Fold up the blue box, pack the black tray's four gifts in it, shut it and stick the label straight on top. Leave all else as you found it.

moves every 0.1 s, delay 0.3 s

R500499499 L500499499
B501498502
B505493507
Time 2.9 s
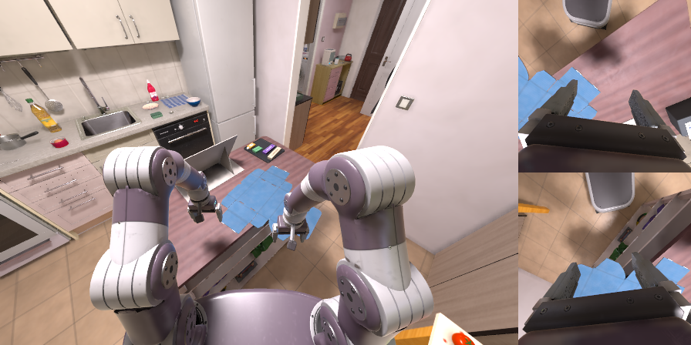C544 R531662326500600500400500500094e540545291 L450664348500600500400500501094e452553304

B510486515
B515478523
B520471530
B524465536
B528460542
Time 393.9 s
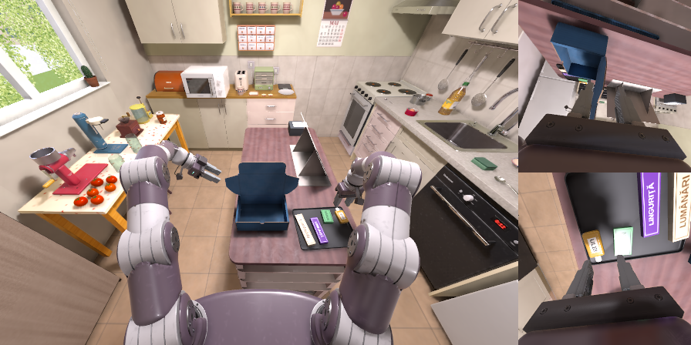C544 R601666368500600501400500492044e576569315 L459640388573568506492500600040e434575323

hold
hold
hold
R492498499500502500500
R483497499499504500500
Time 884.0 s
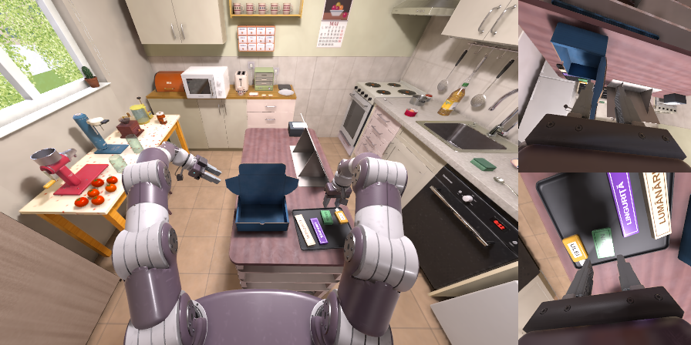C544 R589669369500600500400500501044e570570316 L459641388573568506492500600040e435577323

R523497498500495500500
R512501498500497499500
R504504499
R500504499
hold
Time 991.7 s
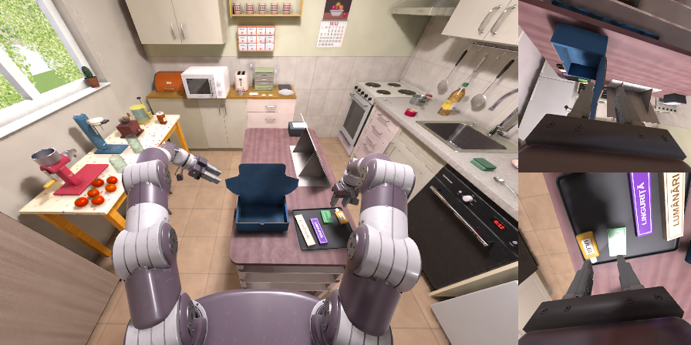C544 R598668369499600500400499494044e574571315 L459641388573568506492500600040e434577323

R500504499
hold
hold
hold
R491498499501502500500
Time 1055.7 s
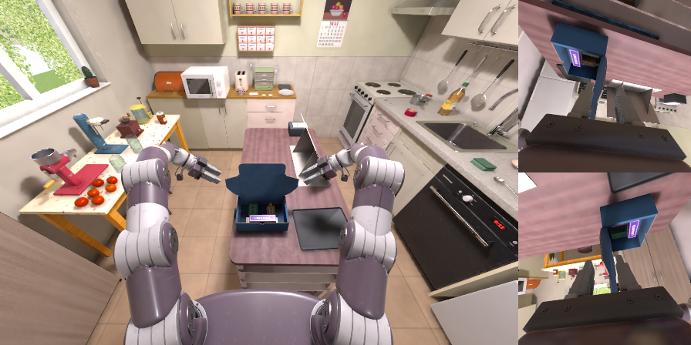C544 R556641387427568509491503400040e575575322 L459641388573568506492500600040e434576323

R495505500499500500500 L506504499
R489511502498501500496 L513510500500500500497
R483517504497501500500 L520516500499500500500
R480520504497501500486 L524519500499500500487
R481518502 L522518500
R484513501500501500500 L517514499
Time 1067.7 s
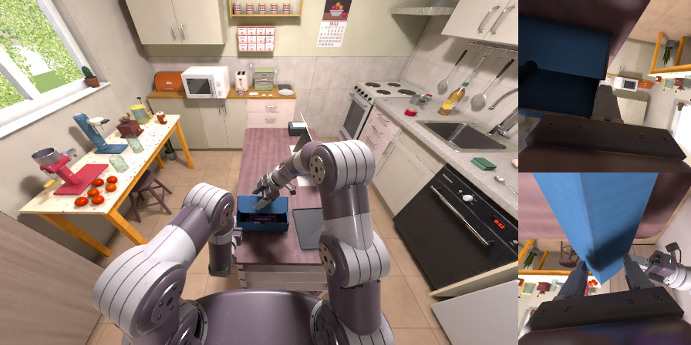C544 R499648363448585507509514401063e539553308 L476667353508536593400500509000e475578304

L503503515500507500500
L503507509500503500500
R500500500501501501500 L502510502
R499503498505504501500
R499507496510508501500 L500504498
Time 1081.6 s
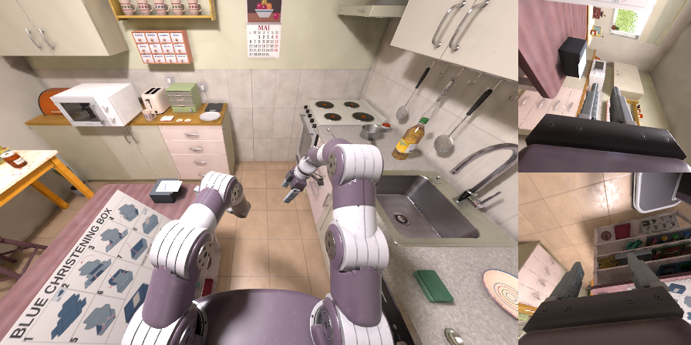C544 R534654376463593503496502400080e552561314 L432651377409500542500400500023e476589322

B520500500
B514500500
B508500500
hold
hold
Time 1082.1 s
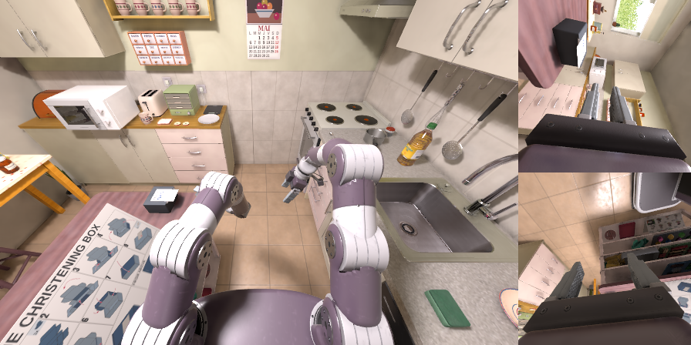C544 R534654376463593503496502400080e552561315 L432651377409500542500400500023e476589323

hold
hold
hold
L490507501
L479515501500501500500
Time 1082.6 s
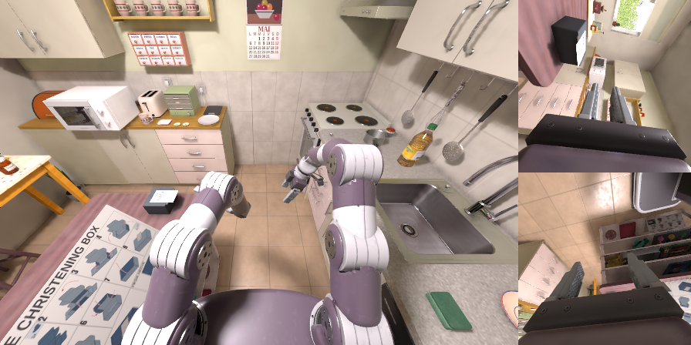C544 R534654376463593503496502400080e552561317 L432651378409500542500400500023e476589325

L467523501
L460528502500501500500
L457530504500502500500
L458530504
L465526505500501499500
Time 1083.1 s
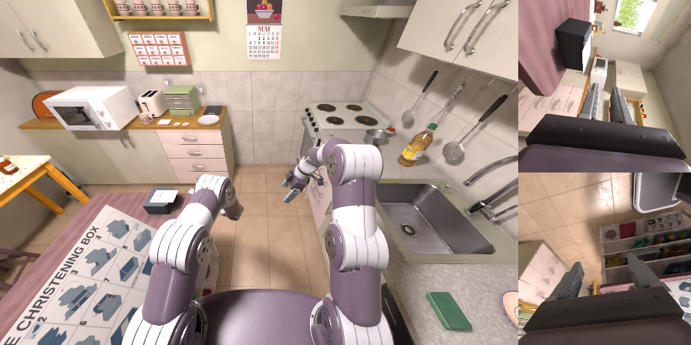C544 R534654376462593503496502400080e552561317 L422659379410500543501400500023e471594328

L473520504
L485510502
hold
hold
L501499499
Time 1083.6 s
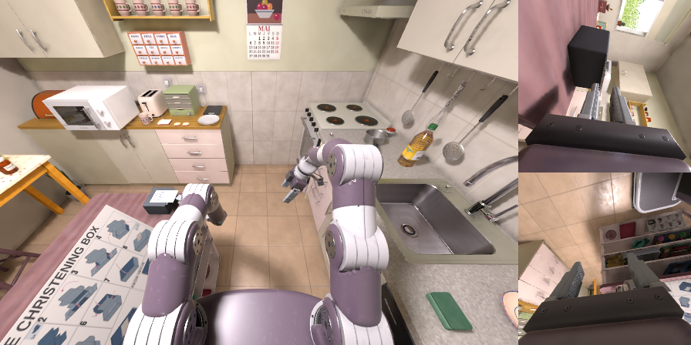C544 R534654376463593503496502400080e552561317 L404672382410500544500400500023e456607332

hold
hold
L494498500
L487497501500500500497
L484497503
L483498503
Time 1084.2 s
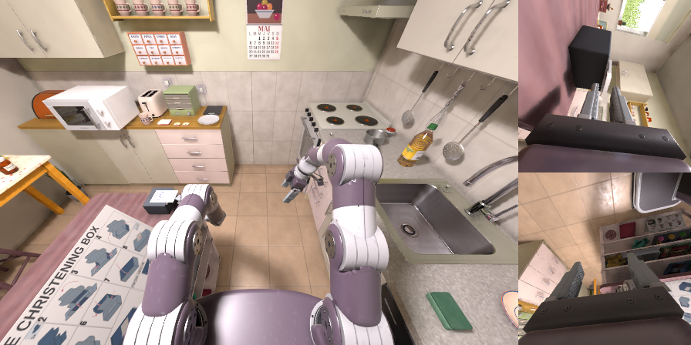C544 R534654376463593503496502400080e552561317 L403673382410500544500400500023e455608332

L486499502
L489499501
hold
hold
L500499499
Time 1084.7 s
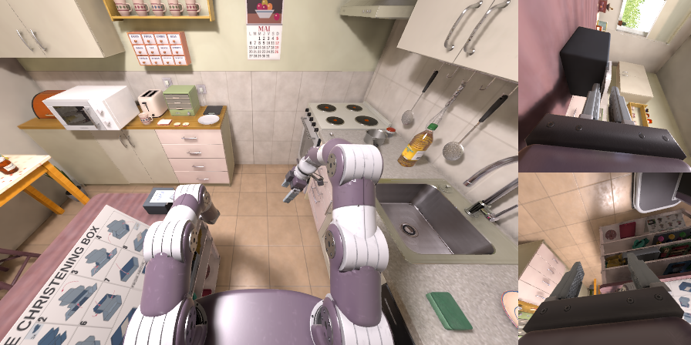C544 R534654376463593503496502400080e552561317 L396672384410500544500400500020e450608332

L500499499500500500480
hold
hold
hold
L500496499
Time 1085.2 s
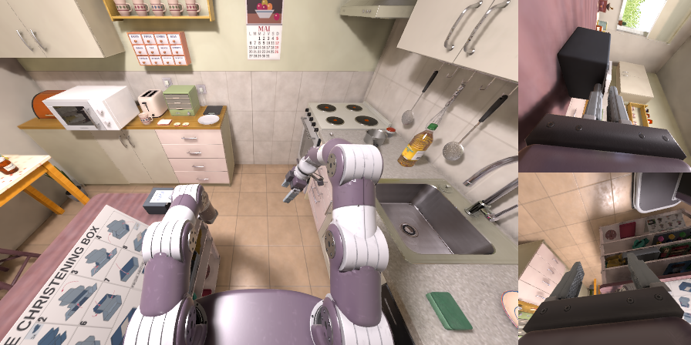C544 R534654376463593503496502400080e552561317 L394672384410500544500400500001e449608332

L499492499
L498486499
L496481499
L494474499
L492470499
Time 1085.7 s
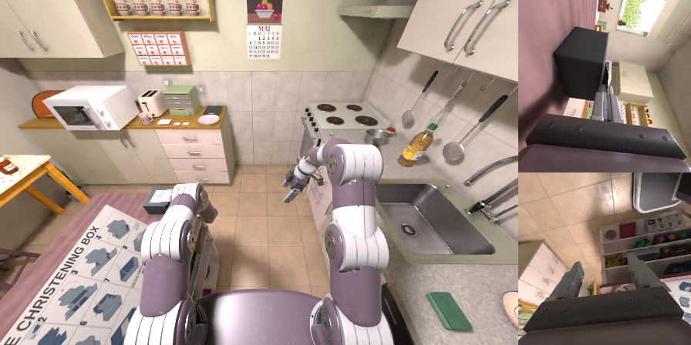C544 R534654376463593503496502400080e552561317 L394670384410501544500400501000e449607332

L496469499500502500500
L506472498499505499500
L520480496499510499500
L535490495498515498500
L545497495497518497500
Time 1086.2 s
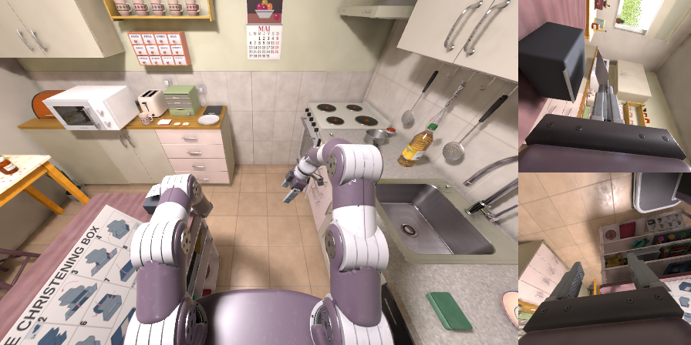C544 R534654376463593503496502400080e552561317 L392656384411501546499400501000e447595329

L548499495497518497500
L548500495497518497500
L548500494497519497500
L549500493497519497500
L549499493497519496500
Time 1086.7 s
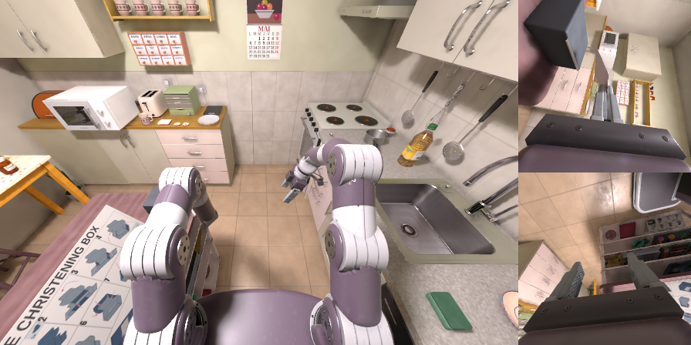C544 R534654376463593503496502400080e552561317 L412653382428508569495400507000e453582323

L549499493496519496500
L549500493497519497500
L549500493497519497500
L550500493497520496500
L550500492497520496500
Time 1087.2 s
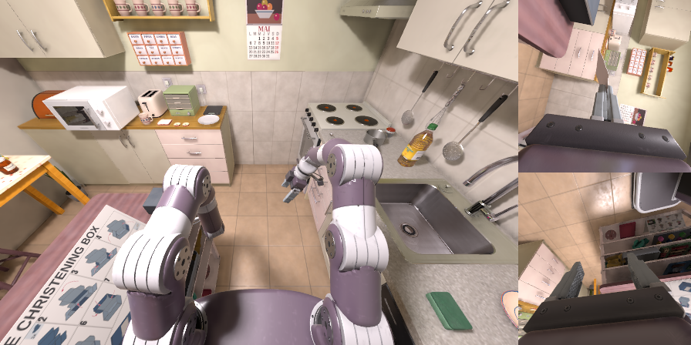C544 R534654376463593503496502400080e552561317 L438652378457517589493401515000e461575317

L550499491497519497500
L550499491497519497500
L550500491496520497500
L550499490496520496500
L550499490497519496500
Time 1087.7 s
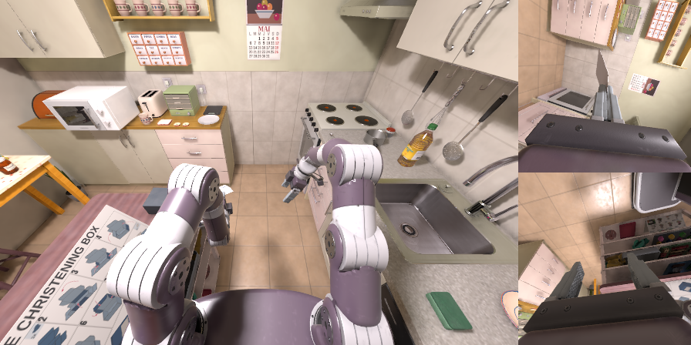C544 R534654376463593503496502400080e552561317 L464652374490523597494403523000e468571312

L550499490497519496500
L550499489497520497500
L545499489497518497500
L537499491497515497500
L525499494498511498500
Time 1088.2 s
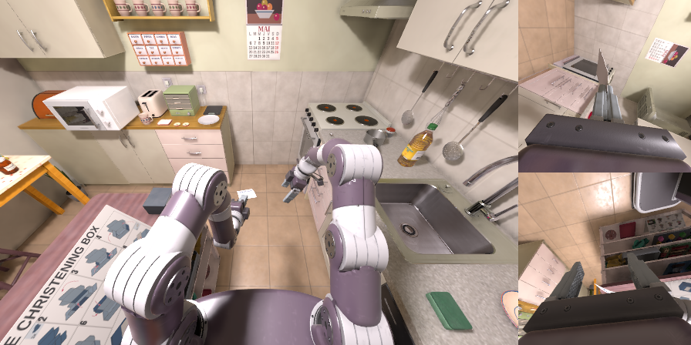C544 R534654376463593503496502400080e552561317 L490652369524529592497405531000e473567308

L511499497
L503499499
hold
L500499499
B498500500
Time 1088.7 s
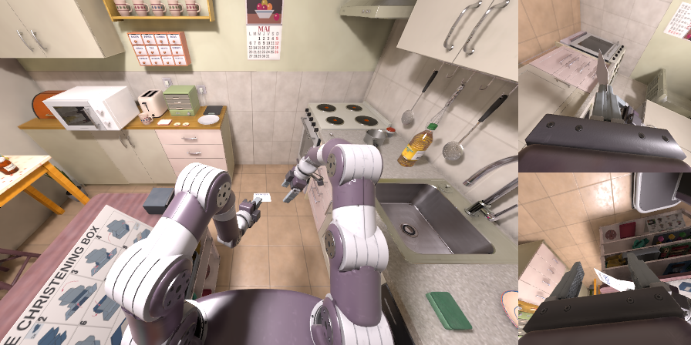C544 R534654376463593503496502400080e552561317 L504652365542531585500406534000e475566306

B494500500
B487500500
B480500501
B473500501
B466500501
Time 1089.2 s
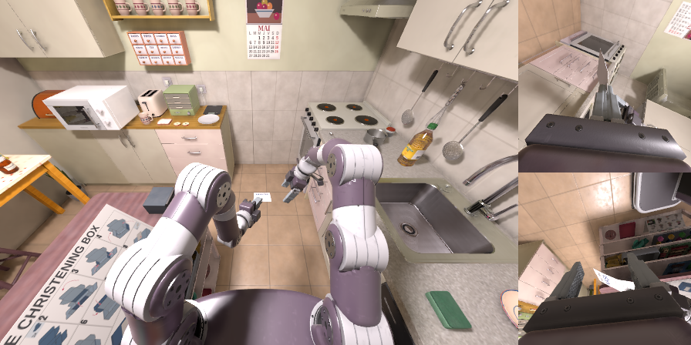C544 R534654376463593503496501400080e552561317 L504652365542531585500406534000e475566306

B459500500
B454500501
B449500501
B444500501
B440501501
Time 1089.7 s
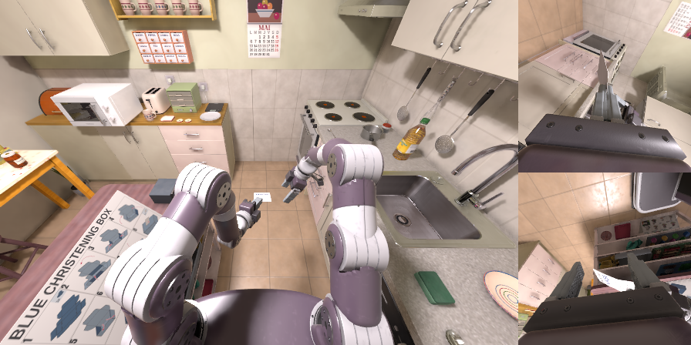C544 R534654376463593503496502400080e552561319 L504652365542531585500406534000e475566308

B436501502
B432500502
B430500501
B429500501
B427500502
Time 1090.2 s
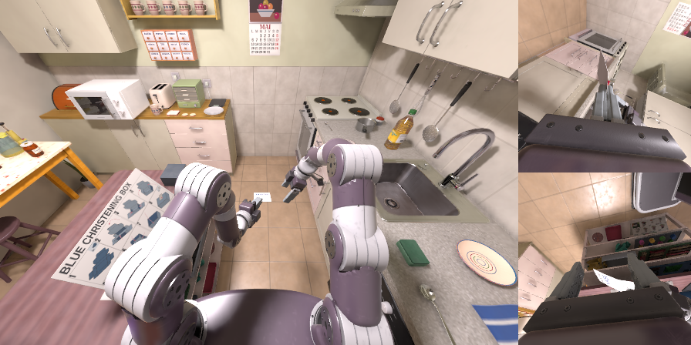C544 R534654376463593503496502400080e552561320 L504652365542531585500406534000e475566309

B426500502
B427500501
B428500501
B429500502
B431500502
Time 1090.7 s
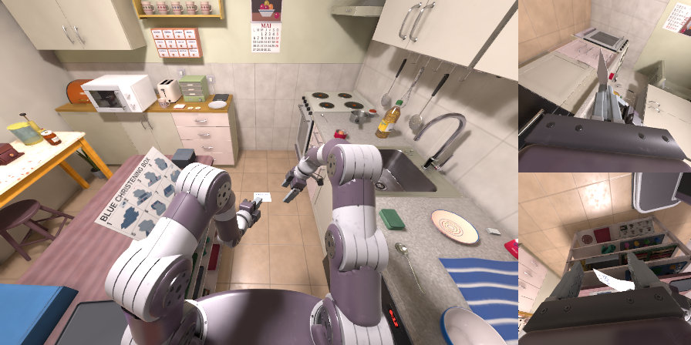C544 R534654376463593503496502400080e552561321 L504652365542531585500406534000e475566310

B435500501
B438501501
B442501501
B447500501
B452500501
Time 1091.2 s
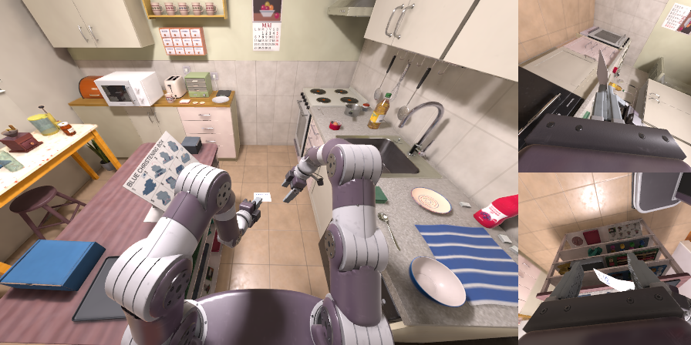C544 R534654377463593503496502400080e552561321 L504652366542531585500406534000e475566310

B457500501
B464500501
B470500501
B477500501
B484500500
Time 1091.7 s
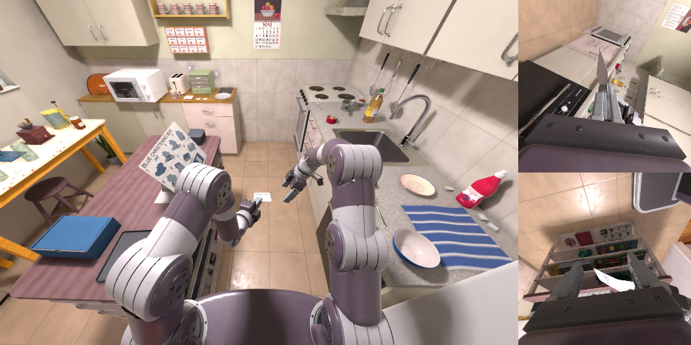C544 R534654377463593503496502400080e552561320 L504652366542531585500406534000e475566309

B491500500
B495502500
B491508500
B482518500
B472527500
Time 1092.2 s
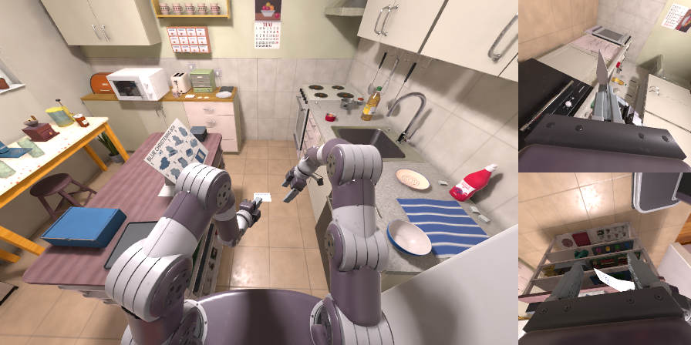C544 R534654377463593503496502400080e552561318 L504652366542531585500406534000e475566308

B464535500
B458540500
B457542500
B460540500
B465535500
